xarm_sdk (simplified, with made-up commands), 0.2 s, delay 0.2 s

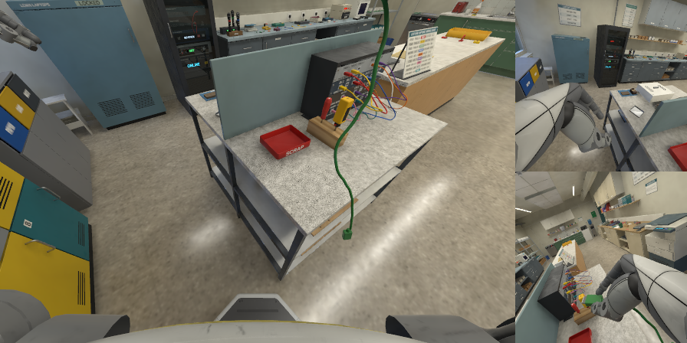R 471 -159 1416, 82 0 -57, -1 -100 0, 8, tips 15 30 135, 18 61 136, 7 48 68, -11 47 60. L 521 425 1343, 37 -53 -76, -82 -57 0, 17, tips 15 -27 134, 16 -74 136, 7 -47 80, -11 -43 71. Base. Head 0 48. Camera 130 2 1412, 67 0 -74, 0 -100 0
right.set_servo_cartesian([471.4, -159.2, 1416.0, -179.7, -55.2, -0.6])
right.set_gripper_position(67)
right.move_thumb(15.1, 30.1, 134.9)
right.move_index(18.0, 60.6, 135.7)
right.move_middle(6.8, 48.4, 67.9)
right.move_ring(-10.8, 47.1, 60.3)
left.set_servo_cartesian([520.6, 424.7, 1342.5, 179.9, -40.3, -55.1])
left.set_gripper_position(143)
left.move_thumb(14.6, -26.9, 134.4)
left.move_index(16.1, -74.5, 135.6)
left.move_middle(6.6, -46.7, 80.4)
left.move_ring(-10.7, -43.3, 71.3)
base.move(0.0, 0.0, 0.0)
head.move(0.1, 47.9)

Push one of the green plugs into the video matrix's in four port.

right.set_servo_cartesian([471.5, -160.7, 1415.9, -179.7, -55.2, -0.6])
right.set_gripper_position(4)
right.move_thumb(15.1, 48.1, 129.9)
right.move_index(19.9, 44.3, 129.4)
right.move_middle(6.7, 49.0, 67.0)
right.move_ring(-10.7, 46.8, 59.6)
left.set_servo_cartesian([520.7, 423.2, 1342.8, 179.9, -40.3, -55.1])
left.set_gripper_position(145)
left.move_thumb(14.5, -26.3, 134.3)
left.move_index(15.6, -74.6, 135.8)
left.move_middle(6.5, -46.7, 80.5)
left.move_ring(-10.7, -43.3, 71.5)
base.move(-41.8, -51.5, 4.6)
head.move(0.1, 47.7)
